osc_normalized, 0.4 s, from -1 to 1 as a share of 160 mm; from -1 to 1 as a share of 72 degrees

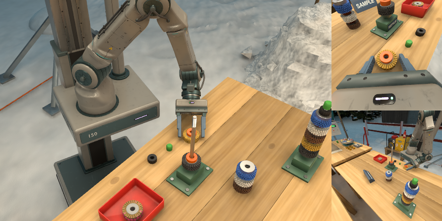R 388 224 18, 71 -41 -58, -50 -87 0, 70. Camera 1070 -262 869, -65 37 -67, 49 87 0

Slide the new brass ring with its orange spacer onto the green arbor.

[0.002, -0.001, 0.000, -0.001, 0.000, 0.005, -0.22]
